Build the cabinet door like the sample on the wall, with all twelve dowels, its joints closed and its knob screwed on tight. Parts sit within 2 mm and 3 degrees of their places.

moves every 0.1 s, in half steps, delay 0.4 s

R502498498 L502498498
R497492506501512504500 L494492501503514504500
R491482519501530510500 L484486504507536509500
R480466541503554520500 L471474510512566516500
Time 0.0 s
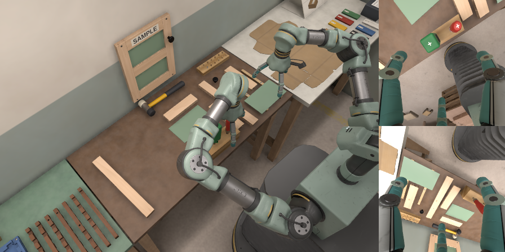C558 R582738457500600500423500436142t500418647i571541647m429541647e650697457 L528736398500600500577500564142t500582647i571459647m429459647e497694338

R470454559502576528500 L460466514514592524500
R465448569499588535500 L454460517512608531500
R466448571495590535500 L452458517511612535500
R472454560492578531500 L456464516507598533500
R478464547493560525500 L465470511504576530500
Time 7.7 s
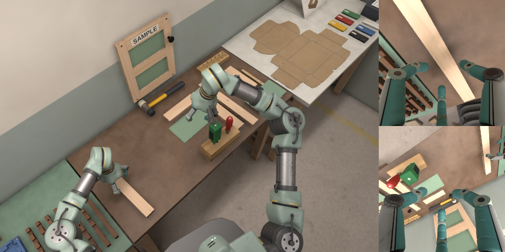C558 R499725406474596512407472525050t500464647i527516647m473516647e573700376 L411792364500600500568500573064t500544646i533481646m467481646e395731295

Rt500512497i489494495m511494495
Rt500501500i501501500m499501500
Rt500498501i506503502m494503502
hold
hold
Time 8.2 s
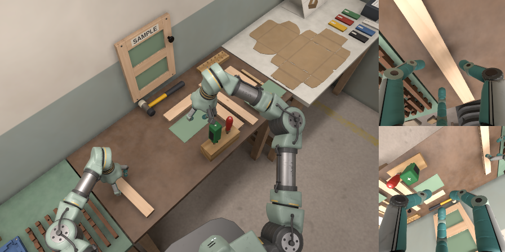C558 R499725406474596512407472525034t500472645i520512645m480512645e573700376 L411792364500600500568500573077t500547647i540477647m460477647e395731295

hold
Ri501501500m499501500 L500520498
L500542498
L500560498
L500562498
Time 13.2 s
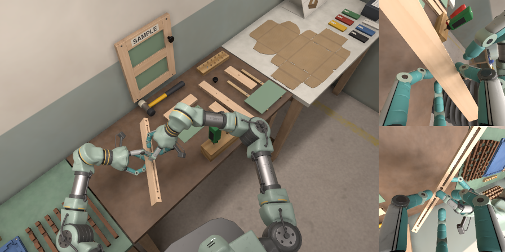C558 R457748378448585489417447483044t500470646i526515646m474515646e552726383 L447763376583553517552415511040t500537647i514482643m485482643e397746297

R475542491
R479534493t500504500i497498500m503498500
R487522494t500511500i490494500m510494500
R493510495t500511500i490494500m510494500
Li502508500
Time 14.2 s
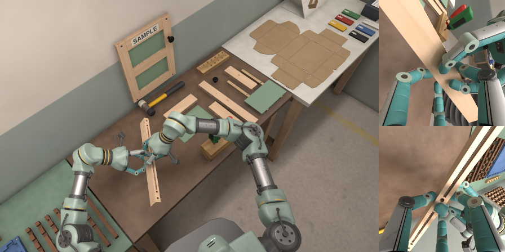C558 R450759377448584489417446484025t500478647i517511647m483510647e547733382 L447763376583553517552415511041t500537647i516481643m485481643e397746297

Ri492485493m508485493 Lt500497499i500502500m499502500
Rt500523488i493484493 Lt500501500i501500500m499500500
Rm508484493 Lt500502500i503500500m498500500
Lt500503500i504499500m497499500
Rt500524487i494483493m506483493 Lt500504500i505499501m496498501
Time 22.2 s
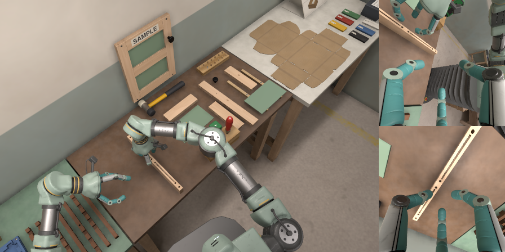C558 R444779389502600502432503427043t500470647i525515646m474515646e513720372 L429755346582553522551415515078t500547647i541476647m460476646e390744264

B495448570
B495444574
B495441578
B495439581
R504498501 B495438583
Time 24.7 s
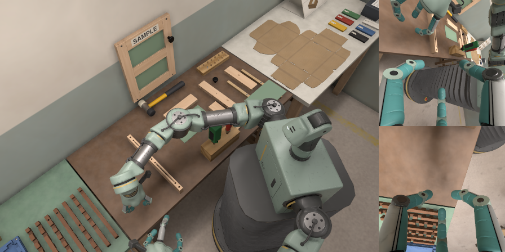C558 R438779338499600503539503408043t500470647i525515646m474515646e482720392 L470755306513553584507415552078t500547647i541476647m460476646e527744236

hold
R512500531500502500500t500506500i496497500m505497500
R523502561500506500500t500512500i491494500m510494500
R536504602500510502500t500512500m510494500
R547506633500512502500t500501500i499499500m501499500
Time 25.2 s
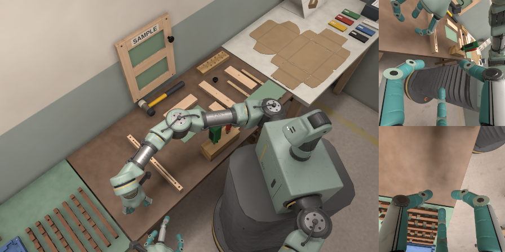C558 R438779337499600503539503408043t500470647i525515646m474515646e482720392 L471755305513553584507415552078t500547647i541476647m460476646e527744236

R554508652500514502500t500507497i492495497m509495496
R557508662500514500500t500502500i498499500m503498500
R559510663500514500500i497498501
R559510663500514500500t500498501i501501501m499501501
R559510663502514502500t500508497i490494496m510495495
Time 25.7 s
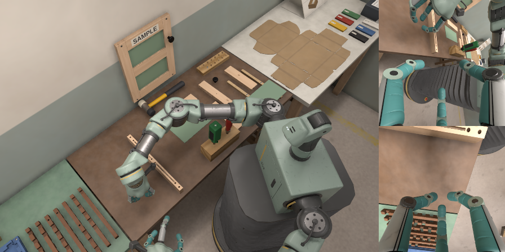C558 R443780353498600503534504406025t500480647i518511646m482510647e481720416 L471755305513553584507415552078t500547647i541476647m460476646e527744236

R559510663502514502500t500501500i499499500m500500501
R559510663502514500500t500504499i495497498m505497498
R559510663502514500500t500496502i504502503m495503503
R557510664502516500500
R557510664500516502500i503502502
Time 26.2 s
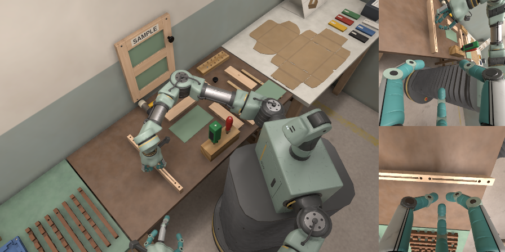C558 R454782385496600503525504403010t500486645i512507645m490506644e489722449 L471755305513553584507415552078t500547647i541476647m460476646e527744236

R557510664500516502500
R559510663500514502500m499500500
R559510663502514502500
R559510661502514502500
R557510662502514502500
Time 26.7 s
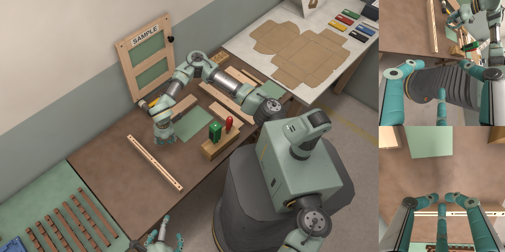C558 R464785418496600504515505401016t500484647i514508647m486508647e508725477 L471755306513553584507415552078t500547647i541476647m460476646e527744236

R557510662502514502500
R559510661502516500500
R559510661500516502500
R559508661500516502500
R559508661500514502500
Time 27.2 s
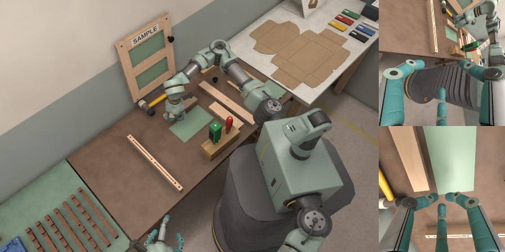C558 R475787450495600505505505400017t500483647i514508647m486508647e535731495 L471755306513553584507415552078t500547647i541476647m460476646e527744236

R557510662502514502500e595528513
R557510662502514502500e582528509
R557510662502516502500e569526504
R559510661502516502500
R559508661502516502500
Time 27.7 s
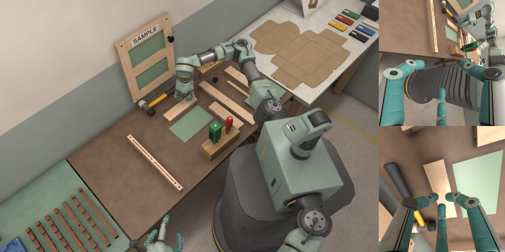C558 R487790486494600505494505400017t500483647i514508647m486508647e559737501 L471755306513553584507415552078t500547647i541476647m460476646e527744236

R559508659502514502500
R556508652502514502500
R552506640503512504500e504502501
R542504611502510502500
R531502580502508502500
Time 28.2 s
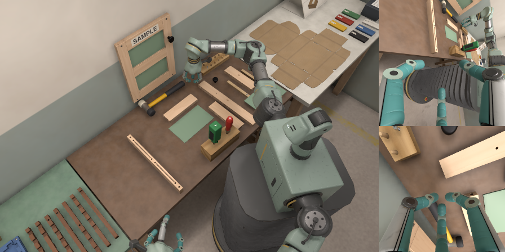C558 R497792515494600506484505401017t500483647i514508647m486508647e571741502 L471755306513553584507415552078t500547647i541476647m460476646e527744236

R519500546
hold
R505496507
hold
hold
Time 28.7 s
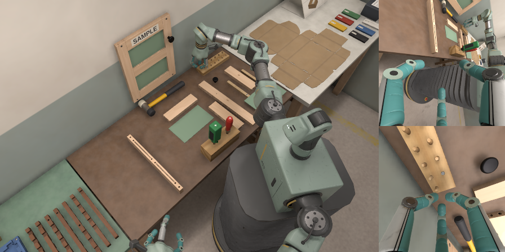C558 R505794539493600507477505403017t500483647i514508647m486508647e571741502 L471755306513553584507415552078t500547647i541476647m460476646e527744236

hold
hold
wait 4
R501498494
hold
hold
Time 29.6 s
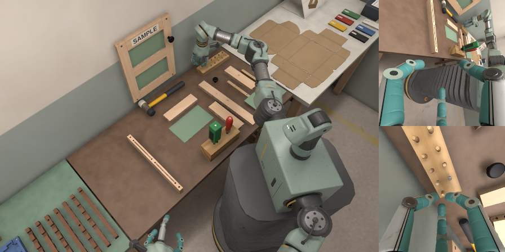C558 R506794541493599508476506403017t500483647i514508647m486508647e571740502 L471755306513553584507415552078t500547647i541476647m460476646e527744236

R501496496
R502496498
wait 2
R504510501
R505524503
R505534503
R504534501
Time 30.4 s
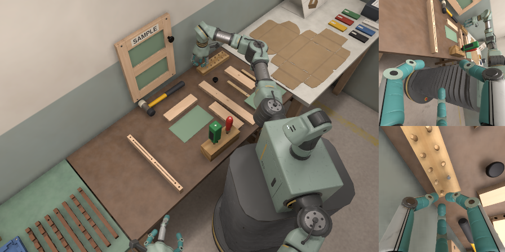C558 R506794540493599508476506403017t500483647i514508647m486508647e572741502 L471755306513553584507415552078t500547647i541476647m460476646e527744236

R502522500
hold
R502502498
R502498498t500504500i496497500m504498500
Rt500505500i495497500m505498500
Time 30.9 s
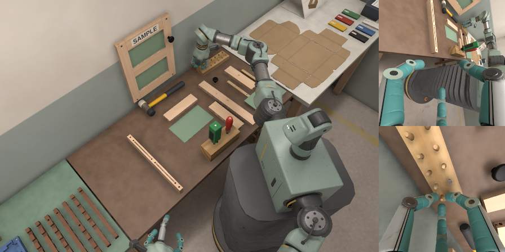C558 R506800541493599508476506403017t500483647i514508647m486508647e572742502 L471755306513553584507415552078t500547647i541476647m460476646e527744236

Rt500505500m505497500
Rt500504499i495498498m505497498
R502494500t500508496i490494494m510494494
R502474500t500506497i492495496m508495496
R504450499i493496497m507496497
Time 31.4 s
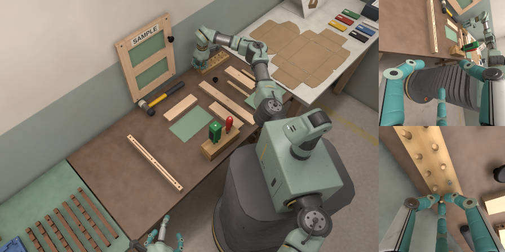C558 R506801541493599507476506403007t500488647i510505647m490506647e572742502 L471755306513553584507415552078t500547647i541476647m460476646e527744236

R516422500t500506497i493496496m508496496
R535404503m507496496e516486500
R566398509t500505498i494497496
R590402512i494497497m506497497
R590422512m505497497
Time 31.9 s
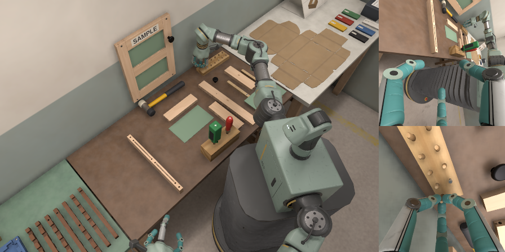C558 R507793541493599508476506403004t500490646i508504646m492505646e572740502 L470755306513553584507415552078t500547647i541476647m460476646e527744236

R574440510i495497497
R545464506t500504498
R523480503i495497497m504497497
Ri496498498m504497498
hold
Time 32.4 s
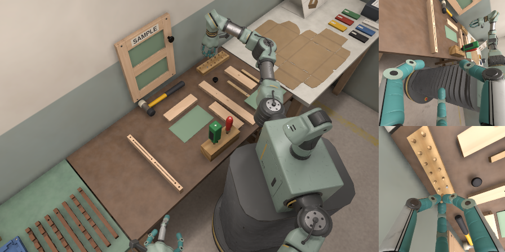C558 R521778543493599508476506403004t500490646i508505646m491505646e582737502 L471755306513553584507415552078t500547647i541476647m460476646e527744236

Ri495497497m505497497
hold
Ri495497498 B500501499
B496504495
B492507490
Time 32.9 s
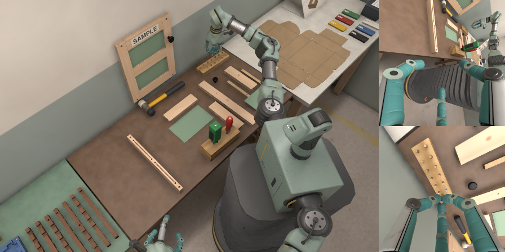C558 R523776544493599508476506403004t500490646i508505646m491505646e584735501 L470755306513553584507415552078t500547647i541476647m460476646e527744236

B492507490
R508494497500500502500
R500498498
Ri496497497m504498498
Rt500503498
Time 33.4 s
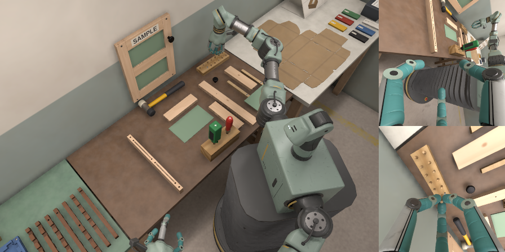C558 R531776543493599508474506404004t500490646i508505646m491505646e590735499 L473754306515553584509415552078t500547647i541476647m460476646e527744235

hold
Rm505497498
Rt500506497i493496496m507496496
Rt500507497i492495496m508495496
Ri492495495
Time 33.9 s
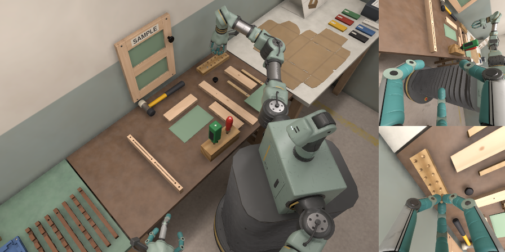C558 R530776544493599508474506404004t500490646i508505646m491505646e590736499 L472755307515553583508415552078t500547647i541476647m460476646e527744236

hold
Rt500506497i492496496
Ri493496496m507496496
Rt500505498i494497497
R499496496m506496497 L500498500
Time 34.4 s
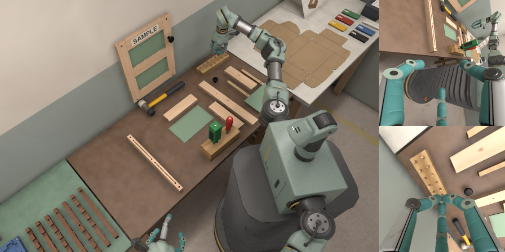C558 R530776543493599508474506404003t500490646i508504646m491505646e590736499 L472755307515553584508415552078t500547647i541476647m460476646e527744235

R485498480500496500500 L486504514500498502500
R464500459500492500500t500504498i495497497m505497497 L468510533499494504500
R436502430500486500500i496497498 L443518556499490506500
R414504407500482498500i496498498m504497497 L422526576497486508500
R400504389500478498500t500503498m504498498 L406530590497482510500
